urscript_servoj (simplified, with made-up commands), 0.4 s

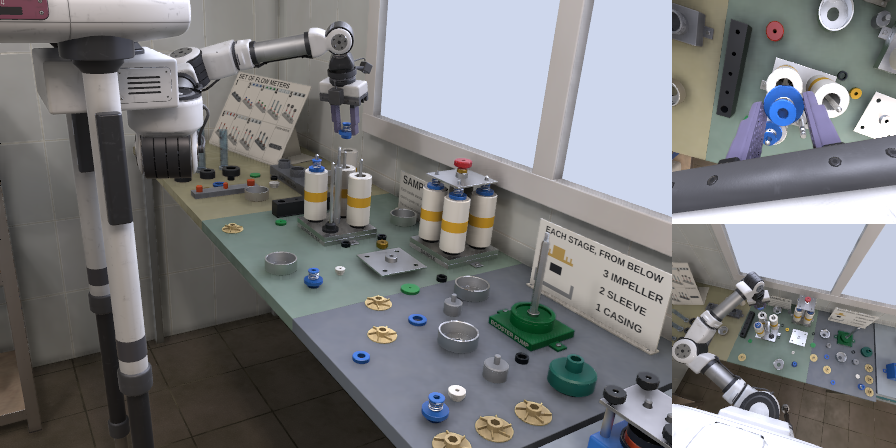R joints -72 104 74 101 83 96 119, 731 180 259, 18 9 -98, 49 -87 1, 39. Torso joints 664. Base. Camera -38 -1109 588, 47 80 -36, 87 -49 4
servoj([-1.2631, 1.8211, 1.2992, 1.7684, 1.4469, 1.6706, 2.0828])
rq_move(164)
set_torso([0.664])
set_base([0.000, 0.000, 0.0000])

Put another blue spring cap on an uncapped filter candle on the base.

servoj([-1.2717, 1.8099, 1.3161, 1.7822, 1.4660, 1.6581, 2.0765])
rq_move(174)
set_base([0.000, 0.000, 0.0002])
